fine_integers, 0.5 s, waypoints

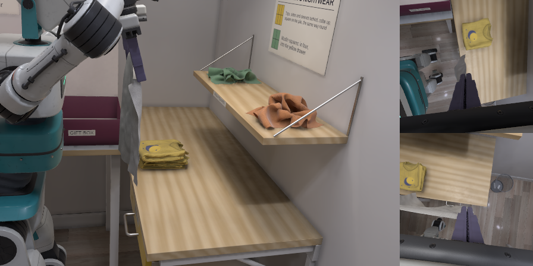R 352 -135 1251, 27 0 -96, 0 -100 0, 2. L 349 127 1246, 14 -1 -99, 99 0 14, 2. Base. Camera 218 -1171 1504, 27 89 -36, 96 -26 9
35228,-13523,125116,31107,-10,4297,178,34942,12659,124629,21507,21430,1435,186,0,0,0

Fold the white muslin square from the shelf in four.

35228,-13528,125118,31105,-8,4297,416,34959,12678,124613,21512,21427,1431,457,-6,0,0
